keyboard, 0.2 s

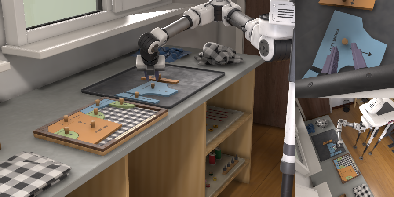R 3 598 1957, 4 79 62, 100 0 -7, 28. Base. Camera 670, -1 33 94, 100 3 0

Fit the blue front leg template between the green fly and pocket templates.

> f20 w16
